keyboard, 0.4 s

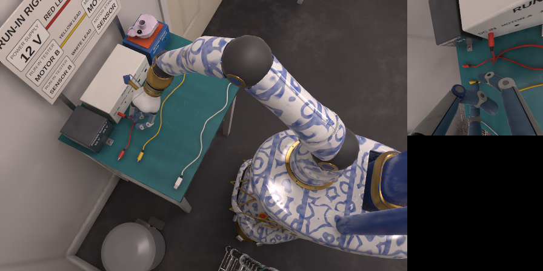R -247 924 360, -50 78 -37, 76 60 25, 21, tips 0 28 101, 12 7 146, -12 6 146. Base. Camera 1021, -2 95 32, 100 2 0

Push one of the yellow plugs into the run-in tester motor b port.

> d5 f2 s10 i2 q16 j3
